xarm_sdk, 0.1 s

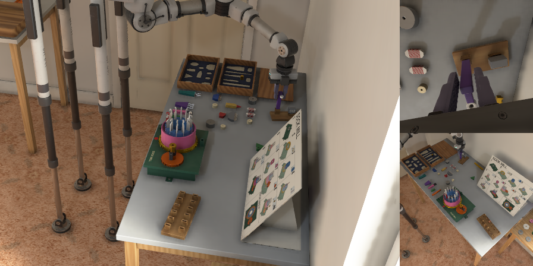R 849 -37 103, 0 0 -100, 97 23 0, 25. Base. Camera 745 -1952 1272, -9 80 -59, 99 16 5
arm.set_servo_cartesian([849.5, -37.5, 102.6, 179.8, 0.2, 103.3])
arm.set_gripper_position(190)
base.move(0.0, 0.0, 0.0)

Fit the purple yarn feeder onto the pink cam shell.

arm.set_servo_cartesian([849.4, -37.4, 102.7, 179.7, 0.2, 103.3])
arm.set_gripper_position(1)
base.move(-0.1, -0.1, 0.0)
